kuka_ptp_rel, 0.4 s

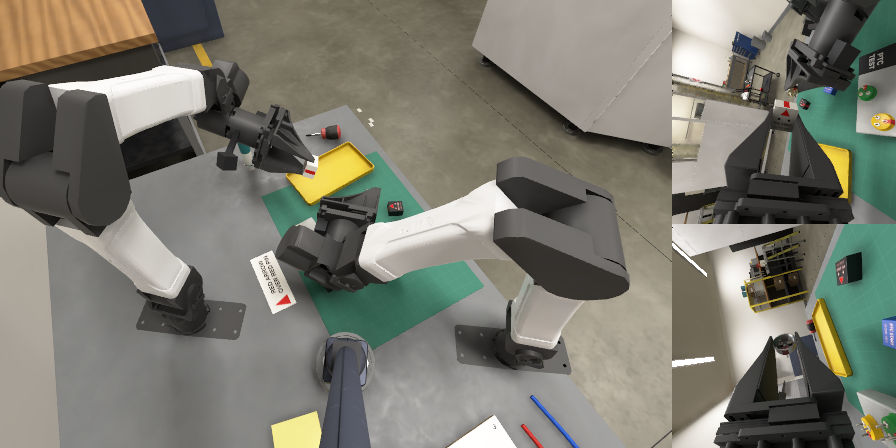R joints 79 17 124 7 172 -31, 286 -32 123, 99 -11 -12, -12 4 -99, 28. L joints 8 1 115 53 20 28, 290 98 196, -7 -94 -34, -24 34 -91, 27. Camera -92 7 631, 52 5 -85, 10 -100 0

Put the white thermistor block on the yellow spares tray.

R: PTP_REL {A1 0.00, A2 -0.07, A3 0.00, A4 1.56, A5 0.38, A6 0.75}
R: GRIP(25.2)
L: PTP_REL {A1 0.00, A2 0.12, A3 -0.24, A4 0.83, A5 0.17, A6 0.00}
L: GRIP(22.9)
